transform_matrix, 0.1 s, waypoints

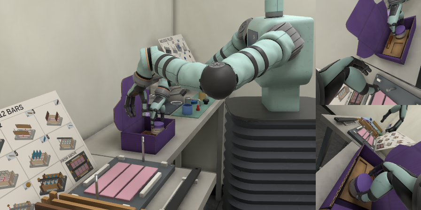R 447 -59 865, 1 2 -100, 55 83 2, 33, tips 13 7 105, 13 67 105, 6 38 53. L 495 188 982, -9 17 -98, -75 64 17, 38, tips 13 -14 105, 18 -64 106, 3 -65 106. Base. Camera 359 1363 1335, 6 -96 -26, -100 -6 -1
right matrix: -0.835 0.550 0.013 0.447 0.550 0.835 0.017 -0.059 -0.002 0.021 -1.000 0.865; gripper: 0.033; thumb: 0.013 0.007 0.105; index: 0.013 0.067 0.105; middle: 0.006 0.038 0.053
left matrix: -0.654 -0.751 -0.089 0.495 -0.754 0.636 0.165 0.188 -0.068 0.175 -0.982 0.982; gripper: 0.038; thumb: 0.013 -0.014 0.105; index: 0.018 -0.064 0.106; middle: 0.003 -0.065 0.106
base: 0.000 0.000 0.000

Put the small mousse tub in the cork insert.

right matrix: -0.835 0.550 0.005 0.448 0.550 0.835 -0.005 -0.059 -0.007 -0.002 -1.000 0.864; gripper: 0.017; thumb: 0.014 0.024 0.103; index: 0.014 0.051 0.103; middle: 0.006 0.037 0.054
left matrix: -0.652 -0.753 -0.084 0.495 -0.755 0.636 0.161 0.188 -0.068 0.168 -0.983 0.982; gripper: 0.039; thumb: 0.013 -0.013 0.105; middle: 0.003 -0.064 0.106
